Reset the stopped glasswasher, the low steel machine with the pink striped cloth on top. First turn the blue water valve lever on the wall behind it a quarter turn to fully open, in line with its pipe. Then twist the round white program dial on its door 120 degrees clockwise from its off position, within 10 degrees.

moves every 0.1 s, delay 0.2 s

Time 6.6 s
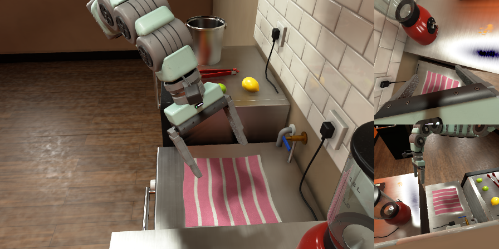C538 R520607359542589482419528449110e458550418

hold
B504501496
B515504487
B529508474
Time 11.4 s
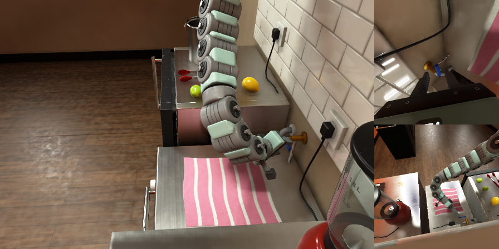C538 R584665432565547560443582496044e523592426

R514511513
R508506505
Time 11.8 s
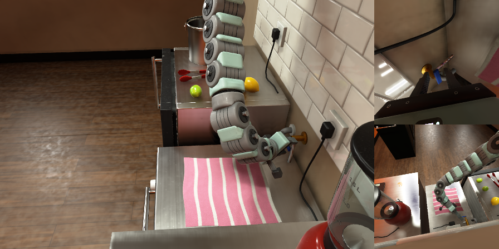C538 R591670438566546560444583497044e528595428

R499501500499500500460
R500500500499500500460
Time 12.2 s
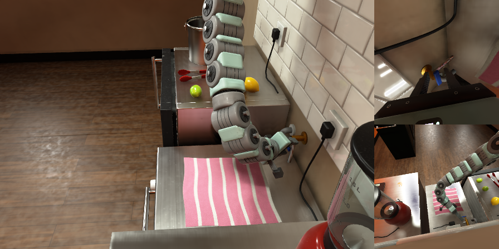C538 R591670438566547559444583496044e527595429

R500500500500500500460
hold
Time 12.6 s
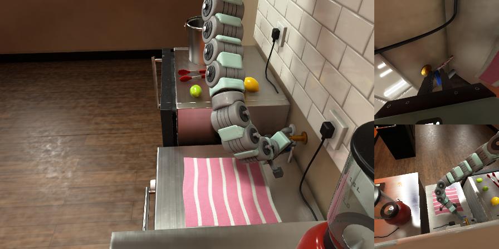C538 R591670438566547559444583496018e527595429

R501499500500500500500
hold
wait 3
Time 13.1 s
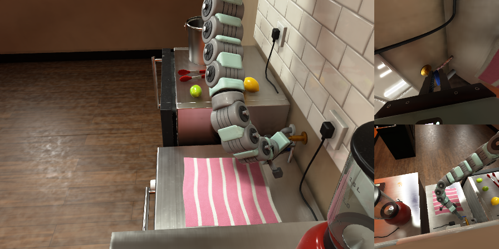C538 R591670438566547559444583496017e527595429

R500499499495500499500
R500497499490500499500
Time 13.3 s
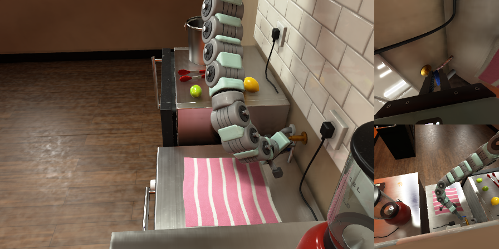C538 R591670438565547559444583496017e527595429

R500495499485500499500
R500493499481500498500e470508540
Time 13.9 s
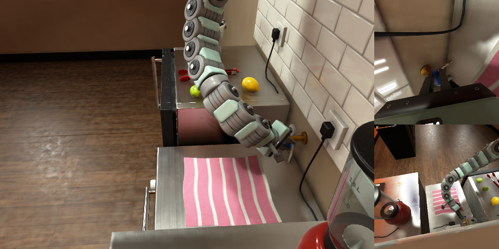C538 R591668438566562543445579473017e515600446

R500492503481499498500
R500492503481499497500
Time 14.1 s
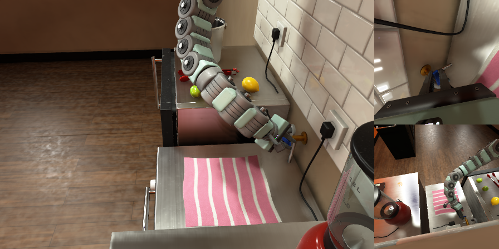C538 R591666438567568532445573459016e508600456

R500493504481499497500
R500493504481499498500
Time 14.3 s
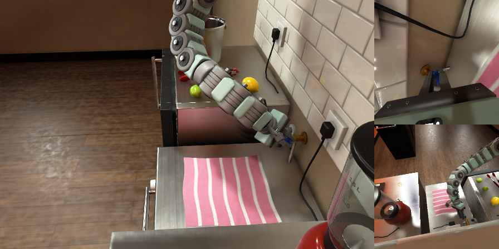C538 R591665438567571522446567450016e504599461

R500494504481499498500
R500494505482499498500e486497525
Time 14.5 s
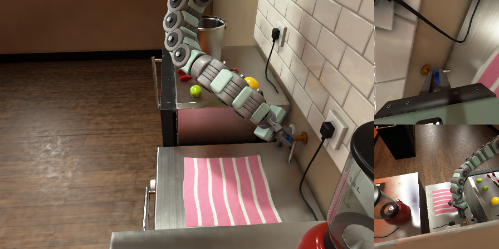C538 R591664439568572512446560441016e500598466

R500495505482499498500
R500495506481499498500
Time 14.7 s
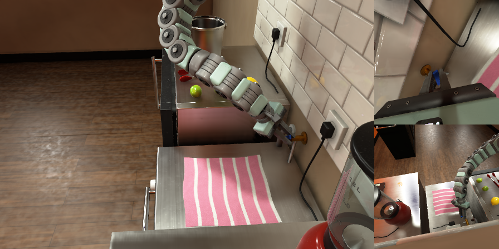C538 R590663439569573502447552433016e497597471

R501496506481499499500
R501496507480498499500e493505533
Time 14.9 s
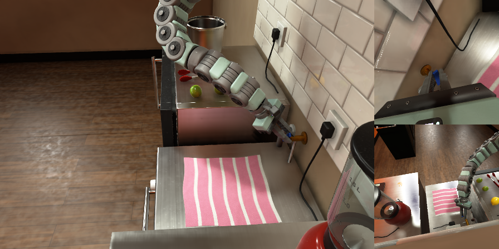C538 R590662440569572493447544427016e495597477

R501496507480498499500e497508538
R501497507481499499500
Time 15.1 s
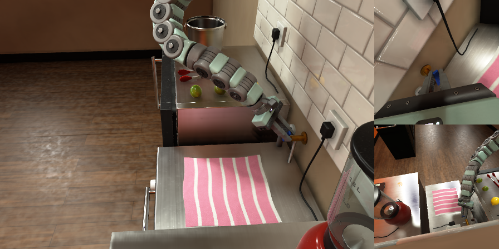C538 R590662441570569483448533421016e493598483

R501498507481499499500
R501498507481499499500
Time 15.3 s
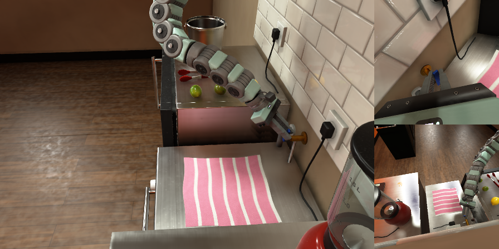C538 R590661442571565473448523418016e493600492

R501499507481498499500e504507538
R501499507481498500500
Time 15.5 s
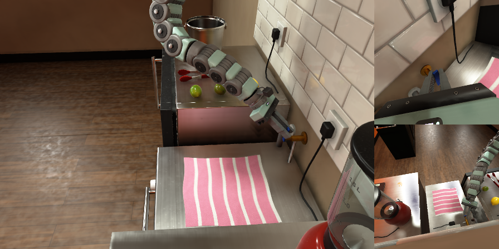C538 R590660443571560465448512415016e494602500

R501500506483499500500
R501500505487499501500
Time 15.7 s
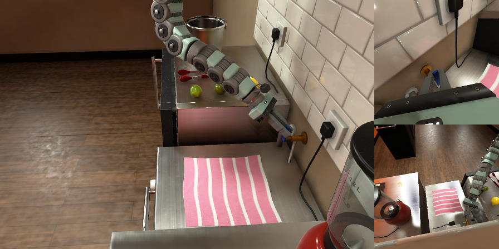C538 R590660444572556459448504414016e495602505

R501501505491499502500
R500501505493499501500
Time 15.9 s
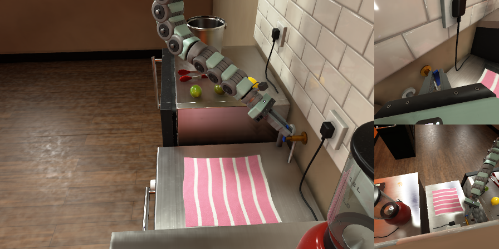C538 R590660444573551454448497414018e495603510

hold
hold
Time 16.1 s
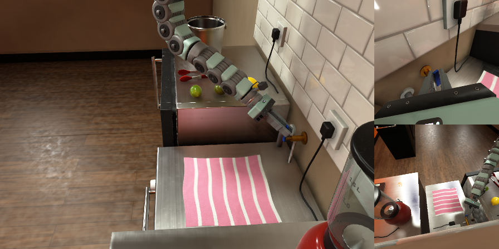C538 R590660444573549452448493415018e495604511

R500501503498500501516
R500500501500500500520
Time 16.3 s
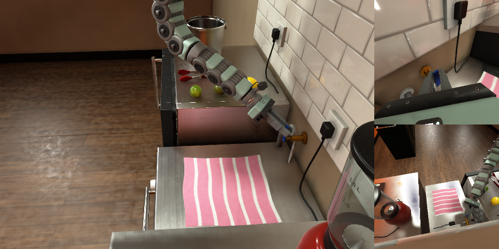C538 R590660444573549452449493414018e495604511

R500500500
hold
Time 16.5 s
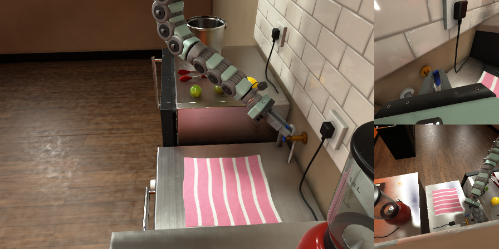C538 R590660444573549453448495415018e495604510

hold
hold
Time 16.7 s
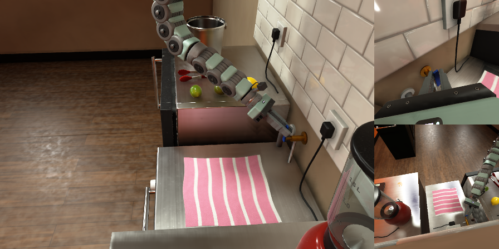C538 R590660444573549453448495415024e495604510

R500501500499500501500
R498500501500500501524e503500506
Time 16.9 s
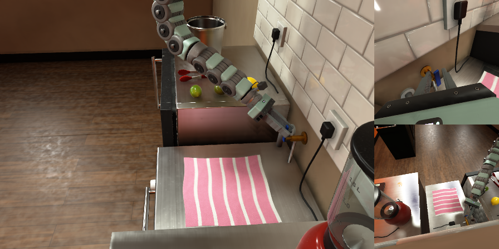C538 R590660444573549453449494414037e495604510

R490496505e494496509
R480493509502499501500e482490508
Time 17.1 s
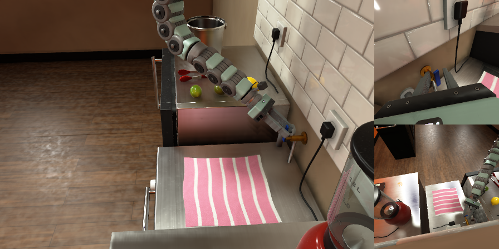C538 R590660444573549452449493414047e495604512

R473496509506496502500e471486494
R472502507510494503500
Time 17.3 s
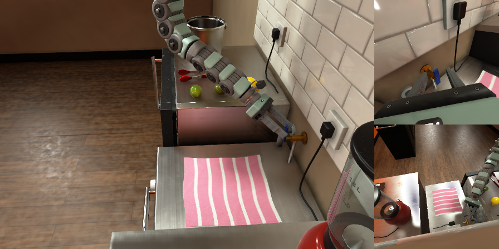C538 R586659446573551453449494414062e492602513

R472512503513493504500e463482456
R472518499514493504500e465479441
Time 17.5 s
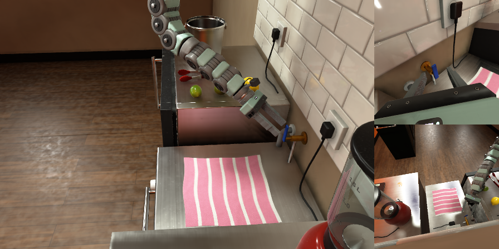C538 R580659448573555460453499412062e485599509

R474522493512493504500
R479521491509495504500
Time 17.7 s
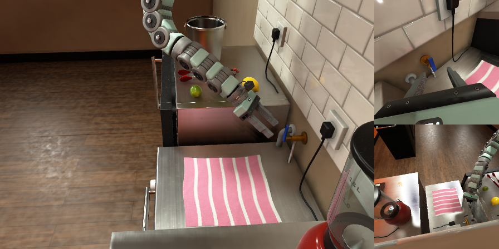C538 R574662448573561470457506410062e477595497

R489513493505497503500
hold
